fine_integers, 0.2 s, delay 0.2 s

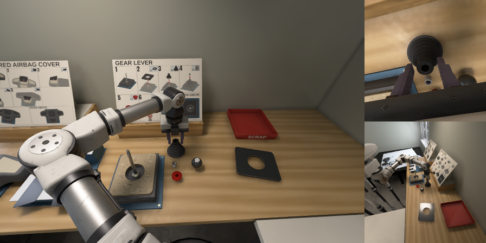R 717 113 76, 0 -1 -100, 20 -98 1, 45. Base. Camera 254 13 577, 76 12 -63, 15 -99 0
71664,11322,7563,31177,3183,-69,4451,0,0,0

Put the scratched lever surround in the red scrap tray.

71697,11326,8760,31184,3183,136,5112,6,1,2
